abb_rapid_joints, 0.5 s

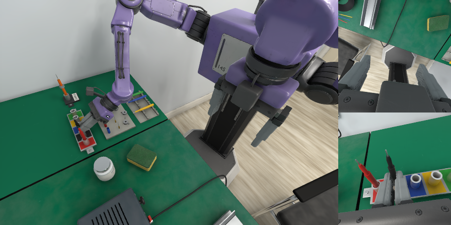R joints 119 39 24 108 -3 56 116, 629 -303 59, 85 -15 -51, -17 -98 0, 10. L joints 151 34 55 103 -9 -106 86, 431 137 340, 0 0 -100, 0 -100 0, 94. Torso joints 662. Base. Camera 692 182 600, -51 -44 -74, -71 70 7
T_ROB_R: MoveAbsJ [118.8,39.5,23.7,108.0,-2.7,56.1,116.2], vmax, fine, tool0;
T_ROB_R: g_MoveTo 9.7;
T_ROB_L: MoveAbsJ [150.7,34.2,55.2,102.8,-9.3,-106.2,85.7], vmax, fine, tool0;
T_ROB_L: g_MoveTo 94.0;
Set_torso [662.4];
Set_base [0.0,0.0,0.0];

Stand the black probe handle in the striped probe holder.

T_ROB_R: MoveAbsJ [118.2,39.4,23.8,107.7,-3.1,56.1,116.4], vmax, fine, tool0;
T_ROB_R: g_MoveTo 23.7;
Set_base [0.1,0.0,0.0];
